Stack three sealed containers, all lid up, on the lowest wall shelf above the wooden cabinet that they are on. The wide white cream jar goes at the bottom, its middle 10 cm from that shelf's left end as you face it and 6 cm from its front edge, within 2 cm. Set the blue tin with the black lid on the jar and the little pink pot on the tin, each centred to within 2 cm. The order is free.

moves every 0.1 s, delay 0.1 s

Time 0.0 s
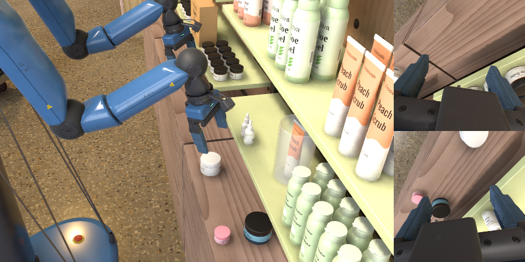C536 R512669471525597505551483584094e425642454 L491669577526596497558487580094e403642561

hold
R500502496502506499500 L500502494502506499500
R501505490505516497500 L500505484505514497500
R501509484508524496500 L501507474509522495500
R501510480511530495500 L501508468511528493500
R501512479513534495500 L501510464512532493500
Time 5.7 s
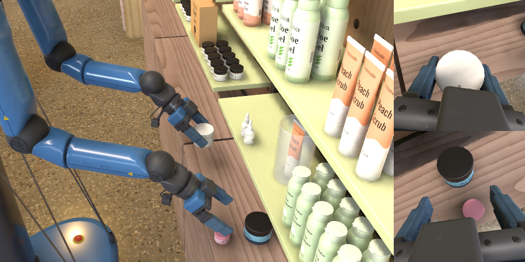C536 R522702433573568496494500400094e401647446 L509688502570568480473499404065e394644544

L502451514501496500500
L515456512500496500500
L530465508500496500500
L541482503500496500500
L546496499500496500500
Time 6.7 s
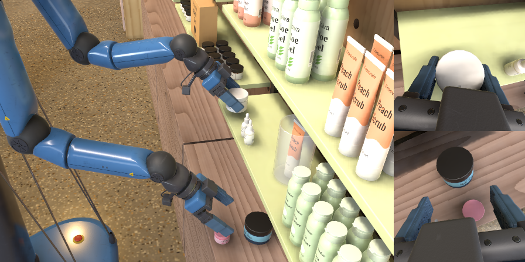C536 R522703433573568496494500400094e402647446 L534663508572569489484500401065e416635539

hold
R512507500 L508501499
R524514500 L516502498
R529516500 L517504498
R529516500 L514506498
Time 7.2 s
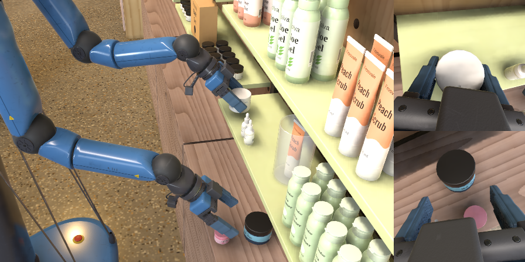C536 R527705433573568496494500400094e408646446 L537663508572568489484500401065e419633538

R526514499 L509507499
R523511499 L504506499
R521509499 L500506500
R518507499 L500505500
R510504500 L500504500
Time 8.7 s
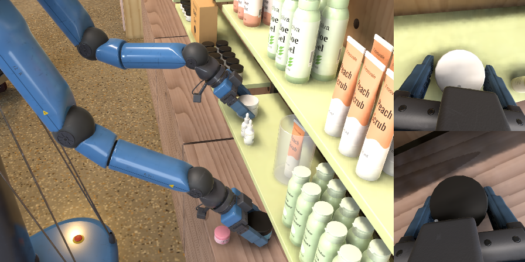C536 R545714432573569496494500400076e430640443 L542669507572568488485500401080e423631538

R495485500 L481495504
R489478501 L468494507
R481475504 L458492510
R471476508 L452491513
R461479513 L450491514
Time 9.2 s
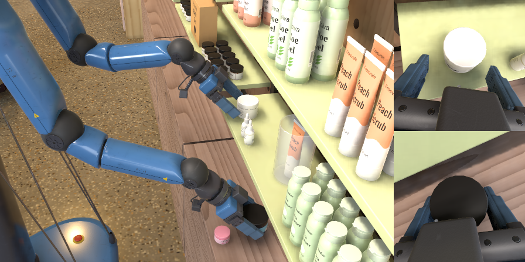C536 R538705433572569496494500400076e416645445 L526666511572568488484500401094e406640542

R460479519500499499500 L453493520500499500500
R465475525500498499500 L458496528500497500500
R474470532500496500500 L465499537500495500500
R485466536500494500500 L472502545500493500500
R492464539500494500500 L478504549500491500500
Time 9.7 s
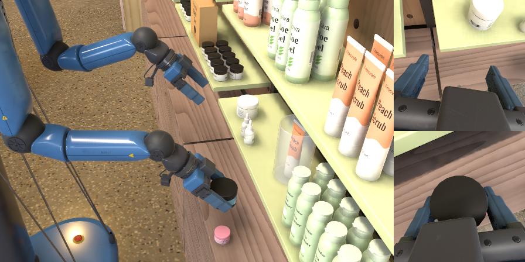C536 R520692445573568498497500400076e398647448 L504663523573568491489500401094e388646549

R494464540500494500500 L480505551501491500500
R494463540500493500500 L480504550501492500500
R493463540500493500500 L480504549500492500500
R493463539500493500500 L482504543500492500500
R494462539501493500500 L485503535500494500500
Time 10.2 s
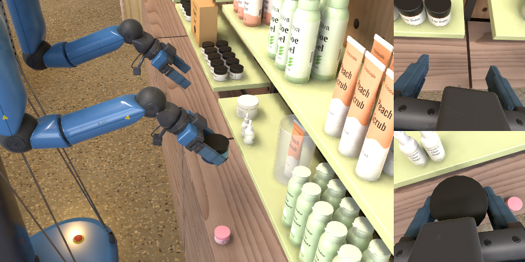C536 R515670468573568507510499400076e397647448 L491665553573568504505499400094e371648553

R495463540501493500500 L491501523500496500500
R497464541500493500500 L497501510
R505469541500493500500
R518477542500493500500
R530486539500492500500
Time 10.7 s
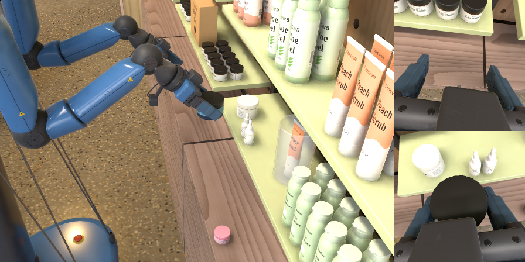C536 R513653488571568515521500402076e405647452 L488666561573568507510499401094e368647553

R538496532501493500500 L500500500
R538501525501494500500
R531502519500495500500
R519501512
R507499505
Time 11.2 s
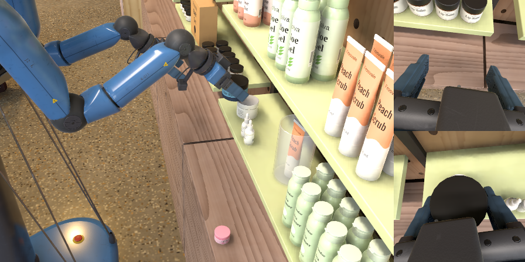C536 R533650505568569524533500406076e426641462 L488666561573568507510500401094e368647553

hold
hold
R500500499
hold
hold
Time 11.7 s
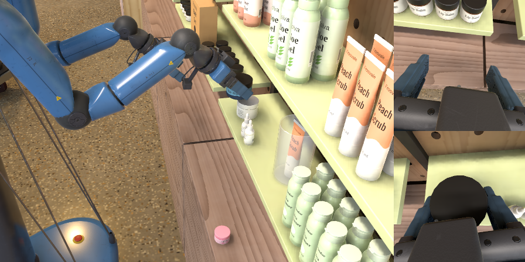C536 R534650506569569524533500406076e426640462 L488666561573568507510500401094e368647553

R501500500
hold
hold
hold
R506501503
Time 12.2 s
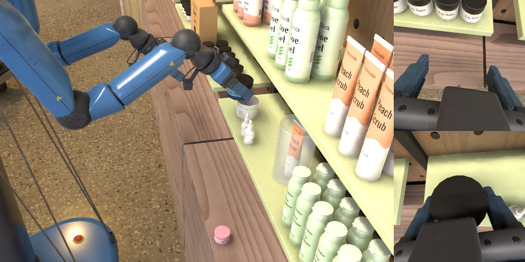C536 R534650506569569524533500406076e426640462 L488666561573568507510500401094e368647553

R513504505
R515505506
R512506505
R507506503
R503507501
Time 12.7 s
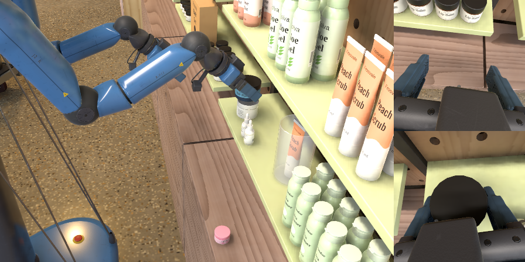C536 R541654509568569524533500406076e431638464 L488666561573568507510500401094e368647553

R501507500
R500506500
hold
R500501500
hold
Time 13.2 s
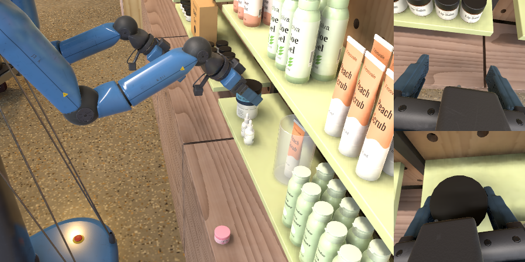C536 R541657509569569524533500406076e430638464 L488666561573568507510500401094e368647553

hold
R500500500500500500515
hold
hold
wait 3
R498500499500500500503
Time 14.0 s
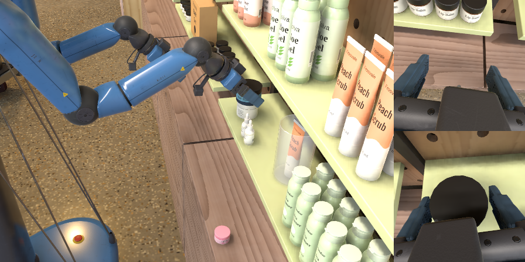C536 R541657509569569524533500406091e430638464 L488666561573568507510500401094e368647553

R488499495
R477498490
R466497484
R459496480
R456497477
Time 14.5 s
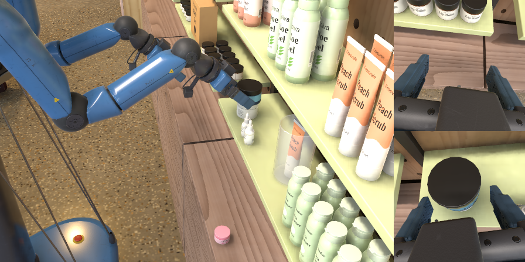C536 R529656503569569524533500406094e418644458 L488666561573568507510499401094e368647553

R457501474
R465509467500503500500
R474517461500506500478
R483523458500507501500
R490526456500507501500
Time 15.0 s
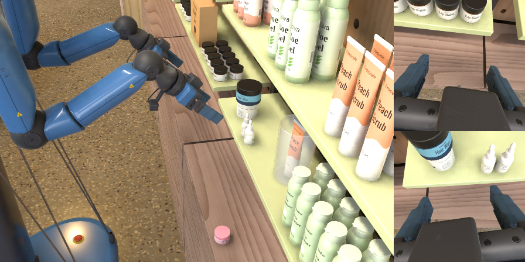C536 R511659488570568522529500404094e400647450 L488666561573568507510499401094e368647553

R492527456499507501500
R492528456499508501500
R492528456500508500500
R492528456500508500500
R492527456499508501500
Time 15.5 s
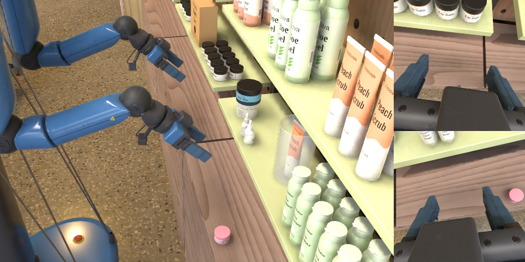C536 R506674463571570512516501401072e386647447 L488666561573568507510500401094e368647553

R493527456499508501500
R493528457500508501500
R493529458500508501500
R495533463499508501500
R498537471499508501500
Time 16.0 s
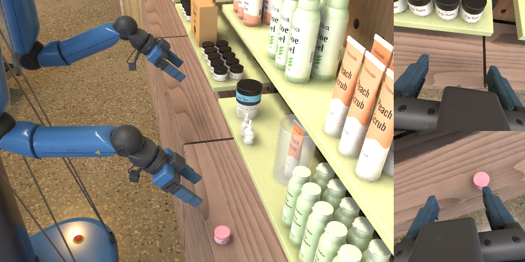C536 R502690439571571501501501400072e381647449 L488666561573568507510500401094e368647553

R501534482499507500500
R503527492499505500500
R502515498500503500500
R501504500
hold
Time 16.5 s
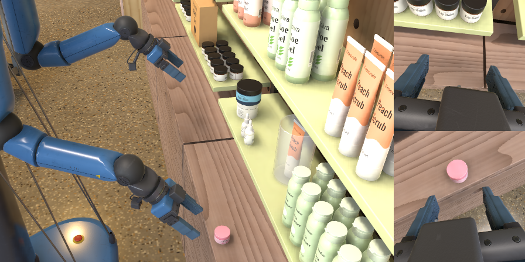C536 R502706430570571493490500400072e384647449 L488666561573568507510500401094e368647553

hold
hold
hold
R500499501
hold
hold
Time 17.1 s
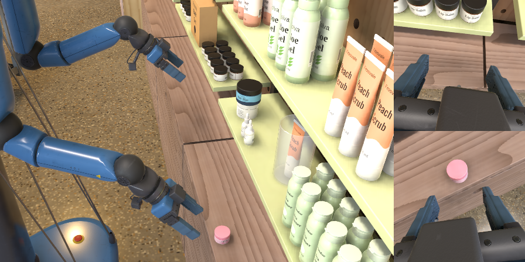C536 R502706430570571493490500401072e384647449 L488666561573568507510500401094e368647553

hold
R509504499
R518508498
R522510498
R522511498
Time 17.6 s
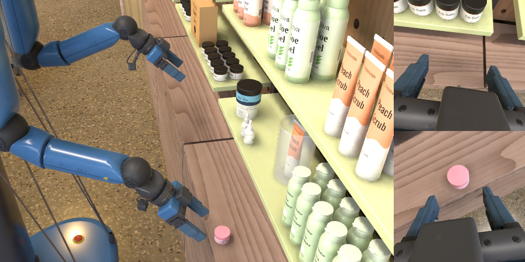C536 R508709429570571493490500401072e391647448 L488666561573568507510500401094e368647553

R521510498
R518509499
R516507499
R513506499
R508504499
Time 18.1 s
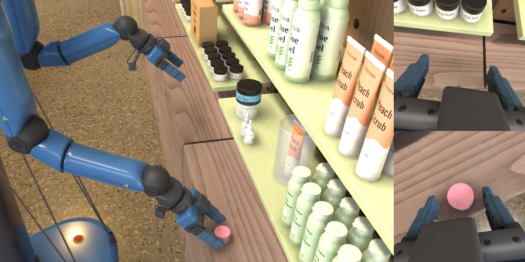C536 R519714429570571493490500401072e403647446 L488666561573568507510500401094e368647553

hold
hold
R499499500
hold
hold
R500500500500500500460
